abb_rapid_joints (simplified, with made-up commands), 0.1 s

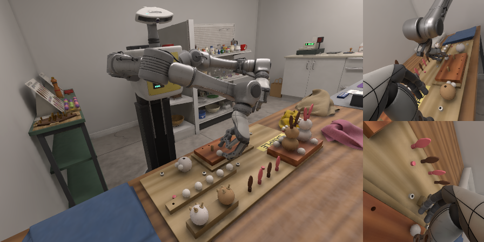R joints 92 18 -98 82 81 -99 83, 631 -37 71, -47 -48 -74, 88 -33 -34, 36, tips 15 27 134, 28 85 137, 6 74 135, -11 44 71. L joints 19 75 -19 130 84 -50 8, 532 276 138, 1 -26 -97, -71 67 -19, 44, tips 14 -21 134, 26 -81 135, 7 -81 135, -11 -43 72. Torso joints 676. Base. Camera 1024 -452 441, -79 47 -39, 55 83 -9
T_ROB_R: MoveAbsJ [92.4,18.0,-98.2,81.6,81.3,-99.2,83.3], v10, fine, tool0;
T_ROB_R: g_MoveTo 35.9;
T_ROB_R: Set_thumb [14.7,27.1,133.9];
T_ROB_R: Set_index [27.7,84.6,136.7];
T_ROB_R: Set_middle [6.4,73.9,135.5];
T_ROB_R: Set_ring [-10.8,43.7,70.6];
T_ROB_L: MoveAbsJ [19.0,75.1,-18.9,130.3,84.2,-49.5,7.6], v10, fine, tool0;
T_ROB_L: g_MoveTo 44.1;
T_ROB_L: Set_thumb [13.7,-20.7,133.9];
T_ROB_L: Set_index [25.6,-80.9,135.4];
T_ROB_L: Set_middle [7.3,-81.2,135.3];
T_ROB_L: Set_ring [-10.6,-43.5,71.7];
Set_torso [676.4];
Set_base [0.0,0.0,0.0];

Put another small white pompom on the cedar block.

T_ROB_R: MoveAbsJ [92.9,22.7,-96.8,86.6,79.2,-96.4,84.4], v200, fine, tool0;
T_ROB_R: g_MoveTo 31.1;
T_ROB_R: Set_thumb [14.9,27.2,133.9];
T_ROB_R: Set_index [25.7,74.6,135.7];
T_ROB_R: Set_middle [6.4,74.0,135.5];
T_ROB_R: Set_ring [-10.8,43.7,71.6];
T_ROB_L: MoveAbsJ [19.0,75.1,-19.0,130.5,84.0,-49.5,7.8], v20, fine, tool0;
T_ROB_L: g_MoveTo 44.5;
T_ROB_L: Set_thumb [13.9,-20.8,133.9];
T_ROB_L: Set_index [25.6,-80.8,135.4];
T_ROB_L: Set_middle [7.4,-81.4,135.3];
T_ROB_L: Set_ring [-10.6,-44.1,71.2];
Set_base [-0.1,-0.1,0.0];
